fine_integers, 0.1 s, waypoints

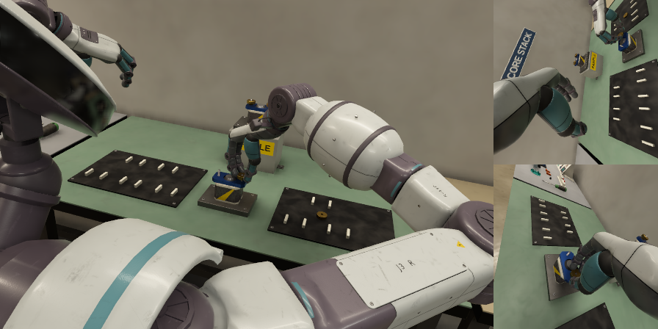R 729 -74 960, -1 1 -100, 53 85 0, 15, tips 19 39 153, 33 74 153, 8 76 154. L 684 298 1145, 50 27 -82, -65 75 -15, 68, tips 22 -14 154, 30 -102 155, 6 -102 155. Base. Camera -98 -341 1412, 86 27 -44, 34 -94 9
72866,-7391,95961,-8690,-30033,-97,1539,1934,3911,15265,3331,7425,15349,811,7553,15416,68373,29763,114500,-9439,23558,927,6761,2182,-1405,15350,2984,-10204,15495,597,-10209,15474,0,0,0

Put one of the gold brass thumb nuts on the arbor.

72919,-7470,95689,-13972,-27996,-143,135,2160,5731,14667,3185,6796,15155,812,6656,15071,68521,29832,114512,-9443,23565,939,6802,2181,-1418,15352,2981,-10225,15496,601,-10282,15472,7,14,-3
